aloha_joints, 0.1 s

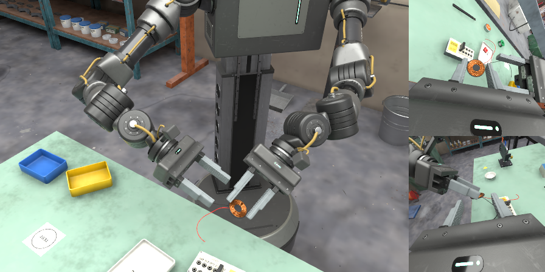R joints 41 47 -23 93 -56 1 -123, 648 -280 169, 59 71 -39, 77 -64 0, 64. L joints 61 -16 -39 47 -43 -30 -108, 681 -232 147, 41 -74 -54, -56 -67 49, 42. Torso joints 763. Camera 1167 -399 715, -78 14 -61, 18 98 0
[1.073, -0.281, -0.679, 0.820, -0.757, -0.521, -1.887, 0.38, 0.707, 0.825, -0.408, 1.629, -0.969, 0.024, -2.146, 0.58, 0.763]

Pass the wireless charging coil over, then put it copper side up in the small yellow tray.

[1.072, -0.281, -0.676, 0.819, -0.755, -0.517, -1.886, 0.33, 0.734, 0.763, -0.451, 1.571, -0.946, -0.008, -2.187, 0.58, 0.763]
